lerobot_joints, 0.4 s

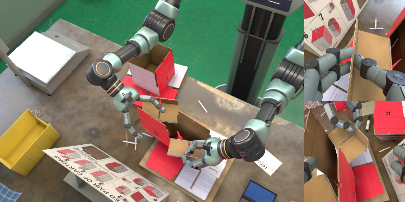R joints 46 8 60 61 -98 21, 651 -116 313, 8 81 -58, 98 -17 -11, 104, tips 0 -61 146, 12 60 147, -12 60 147. L joints 36 -5 67 38 -82 31, 664 37 233, 28 -68 -68, -90 -43 6, 0, tips 0 5 145, 12 -8 145, -12 -8 145. Torso joints 894. Base. Camera 943 203 1151, -37 -36 -85, -55 83 -12
{"right_j1.pos": 45.7, "right_j2.pos": 7.8, "right_j3.pos": 60.1, "right_j4.pos": 61.0, "right_j5.pos": -98.0, "right_j6.pos": 21.4, "right_grip.pos": 82, "right_thumb_x.pos": 0.0, "right_thumb_y.pos": -61.1, "right_thumb_z.pos": 145.7, "right_index_x.pos": 11.5, "right_index_y.pos": 59.7, "right_index_z.pos": 146.7, "right_middle_x.pos": -11.5, "right_middle_y.pos": 59.7, "right_middle_z.pos": 146.8, "left_j1.pos": 35.9, "left_j2.pos": -5.2, "left_j3.pos": 67.1, "left_j4.pos": 37.9, "left_j5.pos": -81.9, "left_j6.pos": 30.7, "left_grip.pos": 0, "left_thumb_x.pos": 0.0, "left_thumb_y.pos": 5.0, "left_thumb_z.pos": 144.8, "left_index_x.pos": 11.5, "left_index_y.pos": -8.1, "left_index_z.pos": 145.4, "left_middle_x.pos": -11.5, "left_middle_y.pos": -7.9, "left_middle_z.pos": 145.5, "t1.pos": 893.5, "forward.pos": 0.0, "left.pos": 0.0, "turn_left.pos": 0.0}

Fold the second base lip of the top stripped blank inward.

{"right_j1.pos": 44.8, "right_j2.pos": 9.3, "right_j3.pos": 60.6, "right_j4.pos": 63.2, "right_j5.pos": -97.5, "right_j6.pos": 21.3, "right_grip.pos": 82, "right_thumb_x.pos": 0.0, "right_thumb_y.pos": -61.5, "right_thumb_z.pos": 145.5, "right_index_x.pos": 11.5, "right_index_y.pos": 60.0, "right_index_z.pos": 146.7, "right_middle_x.pos": -11.5, "right_middle_y.pos": 60.0, "right_middle_z.pos": 146.7, "left_j1.pos": 35.9, "left_j2.pos": -5.3, "left_j3.pos": 67.2, "left_j4.pos": 37.9, "left_j5.pos": -81.9, "left_j6.pos": 30.7, "left_grip.pos": 0, "left_thumb_x.pos": 0.0, "left_thumb_y.pos": -22.1, "left_thumb_z.pos": 127.9, "left_index_x.pos": 11.5, "left_index_y.pos": 19.3, "left_index_z.pos": 128.0, "left_middle_x.pos": -11.5, "left_middle_y.pos": 16.2, "left_middle_z.pos": 131.9, "t1.pos": 893.3, "forward.pos": 0.0, "left.pos": 0.0, "turn_left.pos": 0.0}
